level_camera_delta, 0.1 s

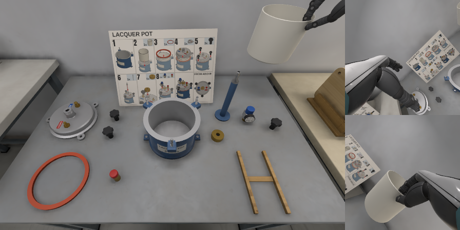R 385 174 485, -18 90 41, -35 -45 82, 0, tips 15 39 124, 22 52 125, 4 54 125. L -219 16 322, 0 100 0, 0 0 -100, 96, tips 15 12 123, 21 -106 124, 4 -106 125. Base. Head 0 50. Camera 1278, 0 77 64, 100 0 0

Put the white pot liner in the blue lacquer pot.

R468477482500491500500t503519492i498487494m500494497 L500500500 B500500500
